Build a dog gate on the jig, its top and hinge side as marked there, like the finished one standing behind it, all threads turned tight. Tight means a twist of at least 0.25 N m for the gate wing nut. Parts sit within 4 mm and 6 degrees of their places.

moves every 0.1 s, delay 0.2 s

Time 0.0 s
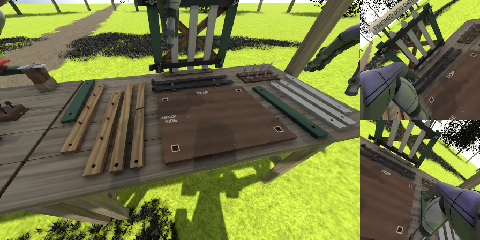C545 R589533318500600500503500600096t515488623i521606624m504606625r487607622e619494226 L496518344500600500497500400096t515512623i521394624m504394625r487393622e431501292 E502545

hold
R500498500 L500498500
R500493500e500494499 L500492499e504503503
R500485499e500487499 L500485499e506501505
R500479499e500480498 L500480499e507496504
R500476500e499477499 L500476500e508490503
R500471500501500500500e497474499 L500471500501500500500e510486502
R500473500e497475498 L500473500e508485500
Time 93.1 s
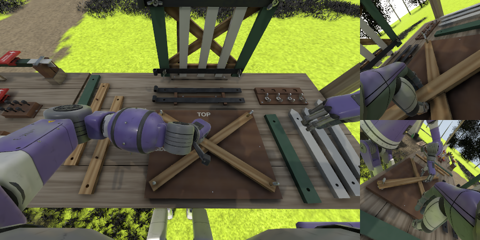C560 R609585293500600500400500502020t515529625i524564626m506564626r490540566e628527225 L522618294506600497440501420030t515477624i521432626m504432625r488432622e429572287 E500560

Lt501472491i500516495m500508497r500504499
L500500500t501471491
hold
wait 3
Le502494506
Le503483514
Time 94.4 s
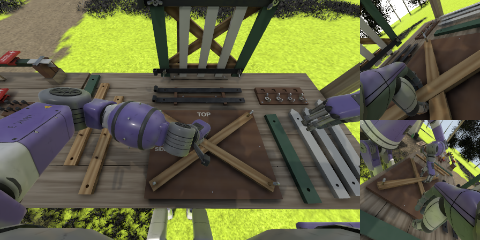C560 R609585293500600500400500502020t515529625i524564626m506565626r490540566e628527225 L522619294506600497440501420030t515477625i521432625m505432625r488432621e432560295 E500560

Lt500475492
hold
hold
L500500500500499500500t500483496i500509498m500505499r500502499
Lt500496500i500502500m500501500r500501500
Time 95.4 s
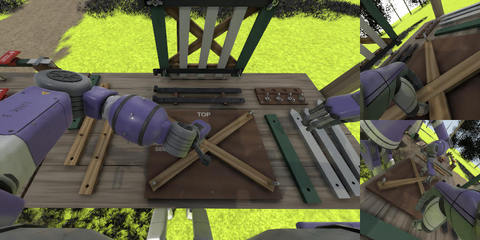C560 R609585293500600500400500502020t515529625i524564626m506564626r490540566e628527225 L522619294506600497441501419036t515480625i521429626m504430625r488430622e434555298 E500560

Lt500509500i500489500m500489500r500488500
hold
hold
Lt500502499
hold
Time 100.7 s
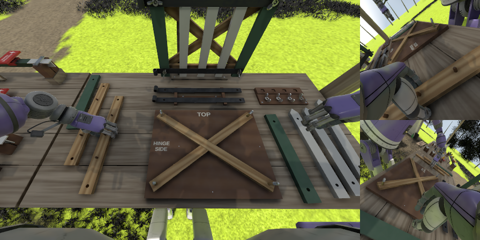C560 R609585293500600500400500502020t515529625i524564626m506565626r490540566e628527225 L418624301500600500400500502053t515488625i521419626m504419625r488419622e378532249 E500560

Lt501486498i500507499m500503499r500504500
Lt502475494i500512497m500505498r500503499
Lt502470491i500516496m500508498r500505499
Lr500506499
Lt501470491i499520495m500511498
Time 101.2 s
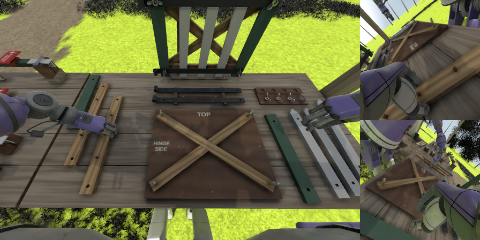C560 R609585293500600500400500502020t515529625i524564626m506564626r490540566e628527225 L418624301500600500400500502040t516479624i521425625m504425625r487425622e378532249 E500560

hold
Lt501471492i500519496m500510498
Lt501473492i500517496m501508498r501505499
Lt500476493i500514497m501507498
L500493500t499479495i500513498m501506499r501504499
L500481500t499480496i500512498
L500465500t499481496r500503499
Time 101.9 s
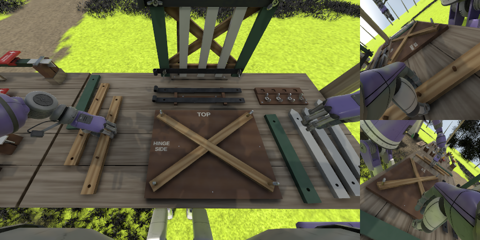C560 R609585293500600500400500502020t515529625i524564626m506565626r490540566e628527225 L418624301500600500400500502039t516480624i521426625m504426625r488426622e378532248 E500560

L500450500i500511498m500505499
L511447495500504500500t499482496i500510498
L529456487500512500500
L545473481500519500500r500502500
L556488477499523500500t500481496
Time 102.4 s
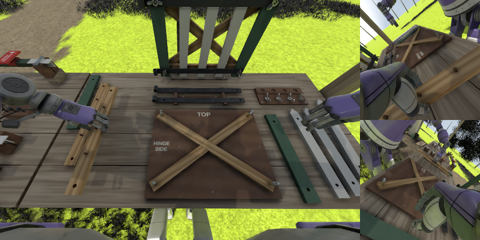C560 R609585293500600500400500502020t515529625i524564626m506564626r490540566e628527225 L421603299500600501400500506040t516481625i521426626m504426625r487426621e376528240 E500560

L562497474499525500500e508496536
L563500473500525500500e512496543
L562500473500525499500e519497551
L564500472499526499500t500480495r500504499e526498559
L563500473499525499500e538499565
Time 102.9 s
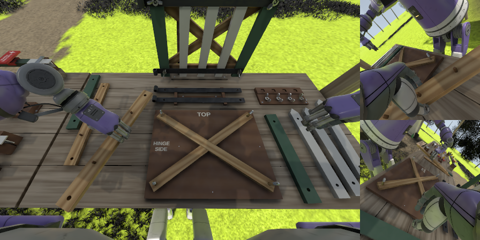C560 R609585293500600500400500502020t515529625i524564626m506565626r490540566e628527225 L451598287499600501412499547040t515481625i521426626m504426625r487426622e381527258 E500560

L564500473500525499500e548500567
L563501473500525499500t500479495i499512497m500506498e560503565
L563500473500526500500t500477495e571505561
L562500474500525499500i499513497e579506551
L564500473500525499500t501475494m500507498e587508542
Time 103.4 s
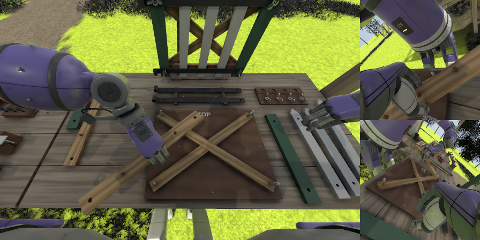C560 R609585293500600500400500502020t515529625i524564626m506565626r490540566e628527225 L484598272499600500442499581040t515481624i521426625m504426625r487426621e408527292 E500560

L562500474500524499500i500514497e588509529
L562500474499524499500e589511517
L557500476500523499500e583511506
L547500480500519499500i500513497e567512498
L535503484500514499500e548519494
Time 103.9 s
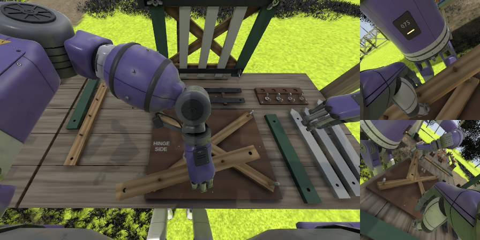C560 R609585293500600500400500502020t515529625i524564626m506565626r490540566e628527225 L517599259499600500484500599040t516481624i521426625m504426625r487426621e454532306 E500560

L521508490500509500500e527525493
L510509496e511521494
L503506499500501499500
hold
hold
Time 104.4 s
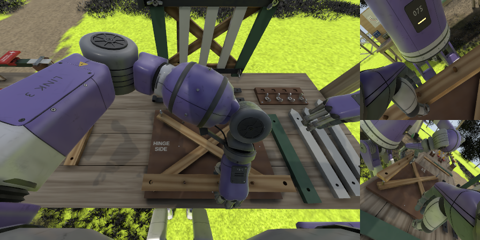C560 R609585293500600500400500502020t515529625i524564626m506565626r490540566e628527225 L530602253499600500502500600040t516481624i521426625m504426625r487426621e468541304 E500560

hold
hold
hold
hold
L500504500499500500500
L500508501e498513498
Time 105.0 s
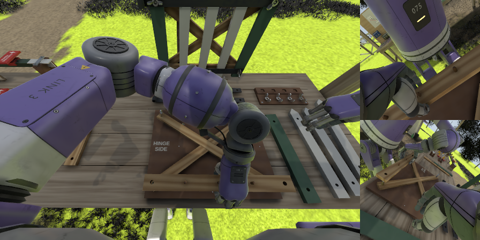C560 R609585293500600500400500502020t515529625i524564626m506565626r490540566e628527225 L530602253500600500502500600040t516481624i521426625m504426625r487426621e468541304 E500560

L500509501t500476494r501504499e497517497
L500508500e498515496
L500507500e498513496
L500507500e498511497
hold
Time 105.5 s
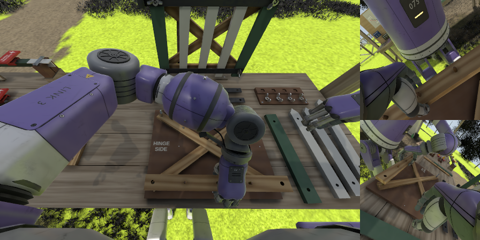C560 R609585293500600500400500502020t515529625i524564626m506565626r490540566e628527225 L530606253500600499502501600040t515481624i521426625m504426625r488426621e466548302 E500560

hold
hold
L500500500
hold
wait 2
L500506500e498511497
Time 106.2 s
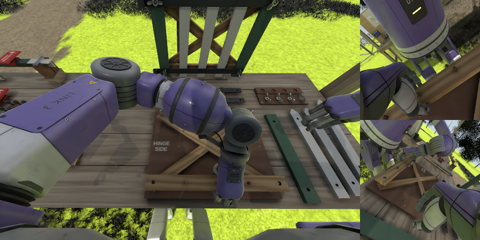C560 R609585293500600500400500502020t515529625i524564626m506564626r490540566e628527225 L530607253500600500502500600040t515481624i521426625m504426625r488426621e466550302 E500560

L500512500499499500500e496522493
L500516500e495526490
L500514500e496523490
L500512499e497519491
L500509499e498514494
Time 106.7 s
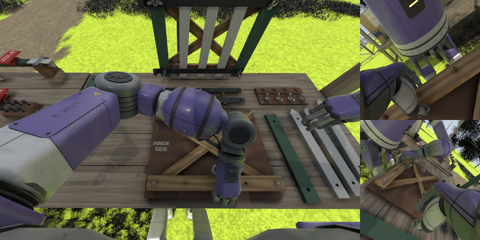C560 R609585293500600500400500502020t515529625i524564626m506565626r490540566e628527225 L530613253500600499501501600040t515481624i521426625m504426625r488426621e464559298 E500560

L500504500e499507497
hold
hold
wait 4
Le501493503
Le504482508
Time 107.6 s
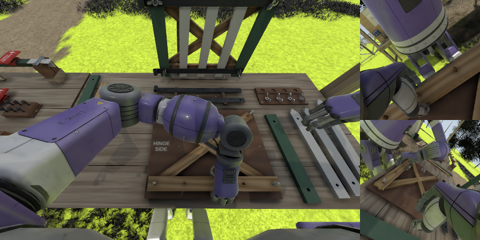C560 R609585293500600500400500502020t515529625i524564626m506565626r490540566e628527225 L530615253500600499501501600040t515481624i521426625m504426625r488426621e464563296 E500560

Le507472512
Le509469512
Le510469510
Le507478506
hold
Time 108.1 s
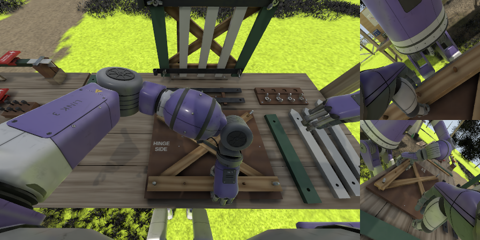C560 R609585293500600500400500502020t515529625i524564626m506565626r490540566e628527225 L530615253500600499501501600040t515481624i521426625m504426625r488426621e467550301 E500560

hold
L500500500t500478495i500512498r500503500
Lt500490498i500505499m500503499r500501500e497506499
L500500500t500501500i500499500m500499500r500500499
L500498500t500501500r500499500
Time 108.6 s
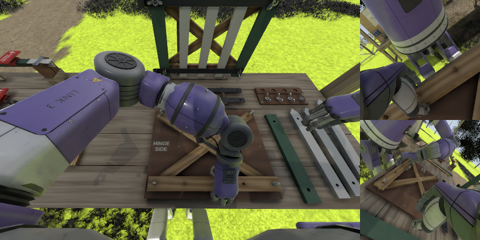C560 R609585293500600500400500502020t515529625i524564626m506565626r490540566e628527225 L530615253500600499501501600040t515481624i521426625m504426625r488426621e468548302 E500560

L500488500t500501500i500499500m500498500r500498500e495503499
L498475501t500501500i500498500m500498500r500497500e490508499
L491462504500497500500t500503500i500496500m500496500r500496500e480507501
L481458510500493500500t500504500i500496500r500496500e469496505
L464470520500488500500e448490506
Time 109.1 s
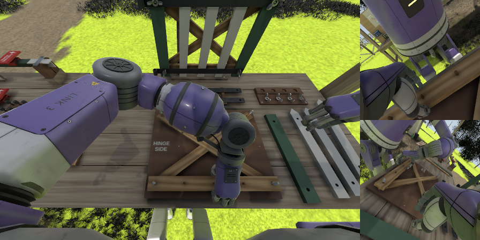C560 R609585293500600500400500502020t515529625i524564626m506565626r490540566e628527225 L529608253500600499501501600045t515484624i521424625m504423625r488423621e463551302 E500560

L449488527500484500500t500501500m500499500e428491501
L442498530500481500500e417492491
L441500530500480501500e418491481
L442501530500481501500e422490472
L440501531499480501500e425489464
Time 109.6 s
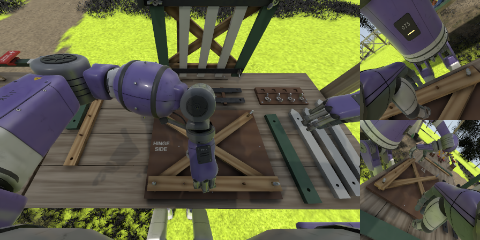C560 R609585293500600500400500502020t515529625i524564626m506565626r490540566e628527225 L507598265501600499475501597051t515487624i521420625m504420625r488420621e427546299 E500560

L441501532500480500500e433487458
L441501531500481501500e443487456
L441500531500481501500e452486455
L441501531500480501500e460486455
L442501531500481501500
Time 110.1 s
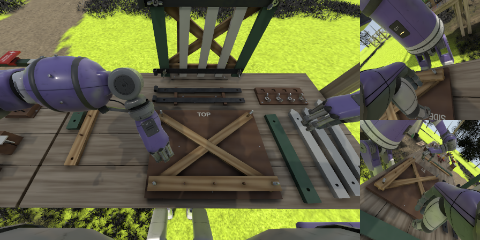C560 R609585293500600500400500502020t515529625i524564626m506565626r490540566e628527225 L472598283501600499439502579051t515487624i521420625m504420625r488420621e393540277 E500560

L441501532500480501500
L441501531500480501500
L442501530500481501500
L441500531501481501500
L442501531501481501500
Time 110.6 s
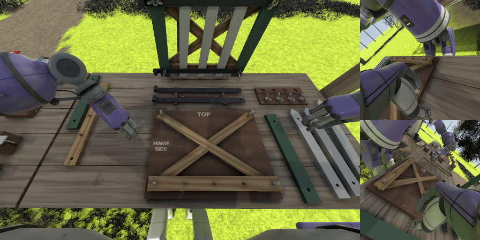C560 R609585293500600500400500502020t515529625i524564626m506565626r490540566e628527225 L444599297501600499417502556051t515487624i521420625m504420625r488420621e381535257 E500560

L441501532500480501500e497495493
L442501531500480501500e499495499
L441500531500480501500
L443503530500481501500
L451512527500484501500
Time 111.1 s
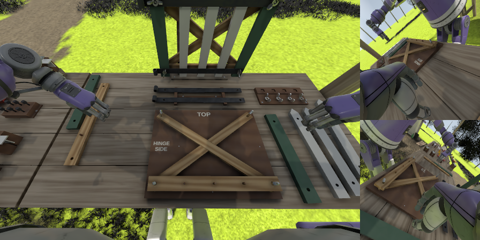C560 R609585293500600500400500502020t515529625i524564626m506564626r490540566e628527225 L413599313501600500403501523051t515487624i521420625m504420625r488420621e380533254 E500560

L461523522500487501500
L477532513501492501500
L491535506
L499530501
L501522500500500501500
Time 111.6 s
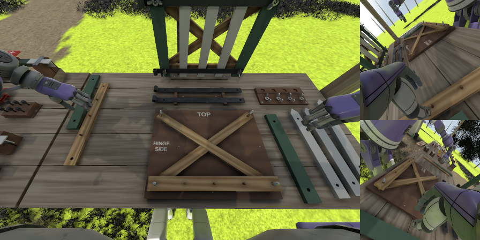C560 R609585293500600500400500502020t515529625i524564626m506565626r490540566e628527225 L393609324501600500400501499051t515487624i521420625m504420625r488420621e384539261 E500560

L501512500
L501504501
hold
hold
hold
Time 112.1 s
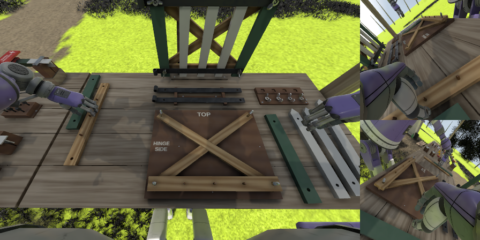C560 R609585293500600500400500502020t515529625i524564626m506565626r490540566e628527225 L393616324500600500400500499051t515487624i521420625m504420625r488420621e385542263 E500560

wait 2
L501509501
L501517501
L501519501
L500515501e506505507
L500509500
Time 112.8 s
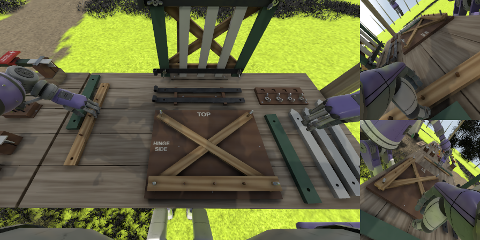C560 R609585293500600500400500502020t515529625i524564626m506565626r490540566e628527225 L393623325500600500400500499051t515487624i521420625m504420625r488420621e387544265 E500560

hold
hold
L500500500
Lt500497500i500503500m500503500r500502500
Lt500494500i500505500m500505500r500505500
Li500505500
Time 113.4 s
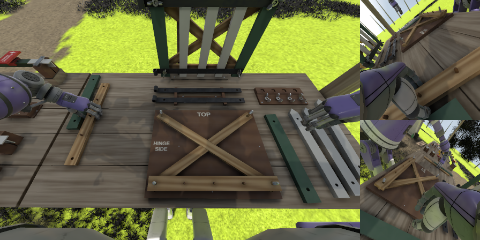C560 R609585293500600500400500502020t515529625i524564626m506565626r490540566e628527225 L393625325500600500400500499050t515486624i521421625m504421625r488420621e388545266 E500560

Lt499500500i500505500m500505500r500505500
Lt500499500i500501500m501500500r500506500
Lt501487498i500506499m500502499
Lt502474494i500511497m500505498r500502500
Lt502468491i499516496m500508498r500505499
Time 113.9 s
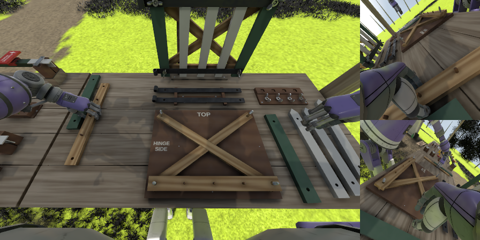C560 R609585293500600500400500502020t515529625i524564626m506565626r490540566e628527225 L393625325500600500400500499041t515482624i521427625m504426625r487427622e388545266 E500560

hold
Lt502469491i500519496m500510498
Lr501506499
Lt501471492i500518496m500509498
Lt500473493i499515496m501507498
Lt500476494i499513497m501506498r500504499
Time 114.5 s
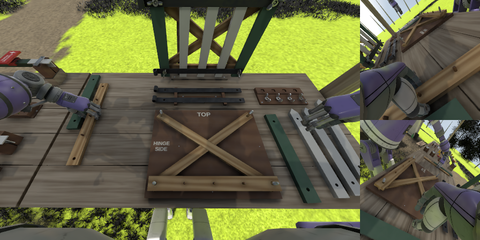C560 R609585293500600500400500502020t515529625i524564626m506565626r490540566e628527225 L393625325500600500400500499039t516481624i521427625m504427625r488428622e388545266 E500560

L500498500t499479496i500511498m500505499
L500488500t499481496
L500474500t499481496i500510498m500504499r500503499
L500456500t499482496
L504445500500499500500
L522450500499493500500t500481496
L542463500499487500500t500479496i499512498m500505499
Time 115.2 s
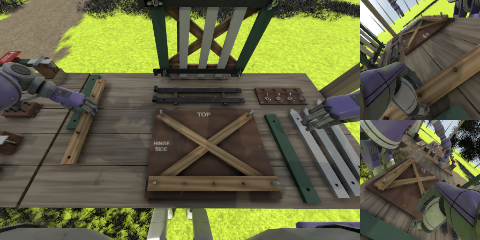C560 R609585293500600500400500502020t515529625i524564626m506564626r490540566e628527225 L393611325500600500400500499040t515482624i521427625m504427625r487428621e383538261 E500560

L557480499500482500500t501478495i499513497m500506498e490487479
L565493499501479500500t502478495e493491484
L568501498500478499500t502479495i500513497e497497492
L570502499500477499500
L568502499500478499500
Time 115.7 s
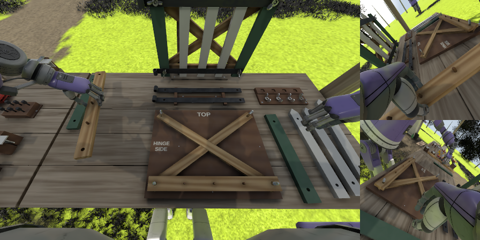C560 R609585293500600500400500502020t515529625i524564626m506565626r490540566e628527225 L419598325499600500404499471040t514481624i521427625m504426625r487430621e379532252 E500560

L567501499501479499500
L567500498501479499500
L565500498500479500500
L566501498500478500500
L566501500501478499500t503479495r500500501
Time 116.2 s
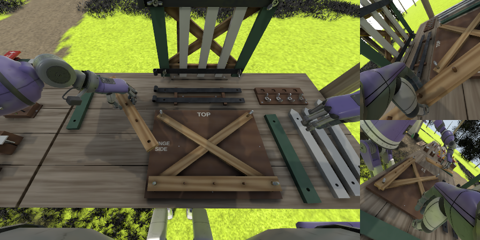C560 R609585293500600500400500502020t515529625i524564626m506565626r490540566e628527225 L457599324498600499425498434040t514481624i521427625m504426625r487430621e383535262 E500560

L570500500501477499500
L571500500501477499500
L569499500501477499500i499514497m501507498r500501500
L568500499501477500500e574524545
L568500498500477500500e581519538
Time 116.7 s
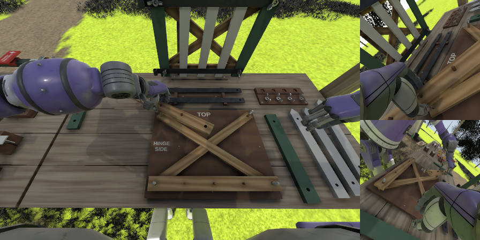C560 R609585293500600500400500502020t515529625i524564626m506565626r490540566e628527225 L489599324499600500452499412040t515481624i521426625m504426625r487430621e407548287 E500560

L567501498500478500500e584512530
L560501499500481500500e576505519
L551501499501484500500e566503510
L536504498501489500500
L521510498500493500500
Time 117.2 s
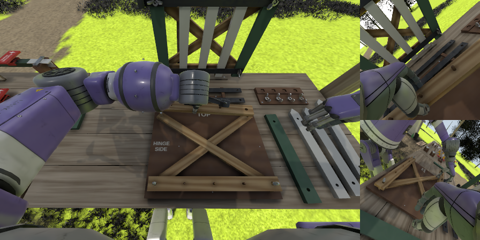C560 R609585293500600500400500502020t515529625i524564626m506565626r490540566e628527225 L524600323499600500492500400040t515481624i521426625m504426625r487431621e447554301 E500560

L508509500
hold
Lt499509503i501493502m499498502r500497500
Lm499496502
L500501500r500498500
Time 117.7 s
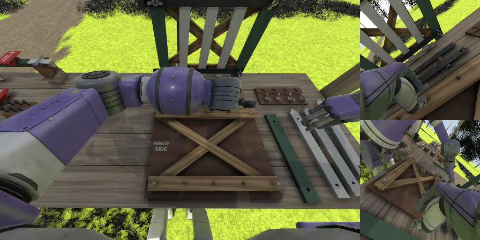C560 R609585293500600500400500502020t515529625i524564626m506565626r490540566e628527225 L530602323499600500498500400015t516465621i520437624m504432624r487430621e454556300 E500560

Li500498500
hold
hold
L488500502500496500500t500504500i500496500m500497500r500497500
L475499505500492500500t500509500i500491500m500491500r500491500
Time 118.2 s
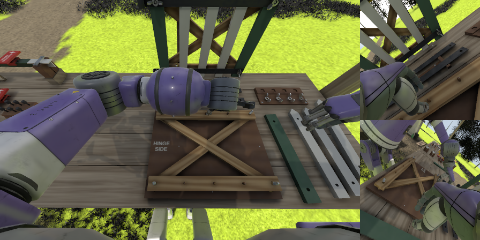C560 R609585293500600500400500502020t515529625i524564626m506564626r490540566e628527225 L530603323499600500498500400033t515477625i521429625m504429625r487428621e454556300 E500560

L460499508500488500500t500513500i500487500m500487500r500487500
L449499510500485500500e463500496
L441499512500482500500e457498494
L438498513500481500500e456497492
L437499513500481500500e456497489
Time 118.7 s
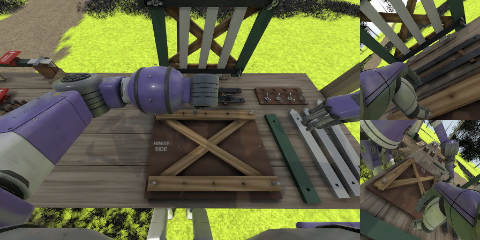C560 R609585293500600500400500502020t515529625i524564626m506564626r490540566e628527225 L509602327500600500520500402060t515490625i521416625m504416625r487415621e438557298 E500560

L437498513500481500500e458496486
L436498513500481501500e460495484
L438499512500481501500e463494483
L437499512500481500500e464493482
L437498513500481500500e466492481
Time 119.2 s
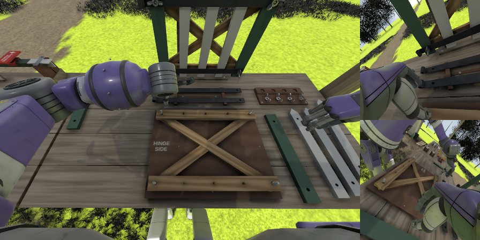C560 R609585293500600500400500502020t515529625i524564626m506565626r490540566e628527225 L475602334500600500553500415060t515491625i521415625m504415625r487415621e416555291 E500560

L436498513500481501500e470492481
L438498513500481501500e474491482
L438499513500481500500e476491482
L439499512500481500500e479491483
L437498512500481500500e482491485
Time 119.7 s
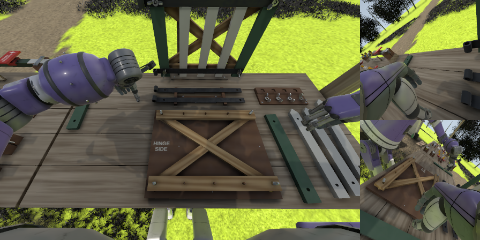C560 R609585293500600500400500502020t515529625i524564626m506565626r490540566e628527225 L442601340500600500579500438061t515491625i521415625m504415625r487415621e400550280 E500560

L436498513500481501500e486492487
L438498513500482501500e490493490
L437498513501481501500e492493493
L437499512501481500500e495494497
L438498512500481500500
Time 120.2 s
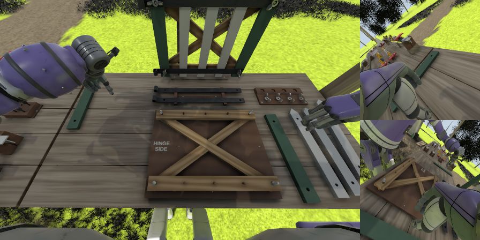C560 R609585293500600500400500502020t515529625i524564626m506565626r490540566e628527225 L405600347500600500596500472061t515491625i521415625m504415625r487415621e393546274 E500560

L437498513501481501500
L442503512501482501500
L454515510500486501500
L470528507500491501500
L485536503
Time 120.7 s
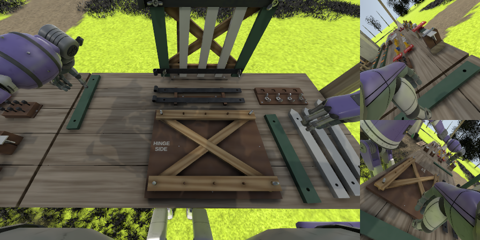C560 R609585293500600500400500502020t515529625i524564626m506565626r490540566e628527225 L378602353501600500600499501061t515491625i521415625m504415625r487415621e396546278 E500560

L496535501501499501500
L501528501
L502521501
L501511501
hold
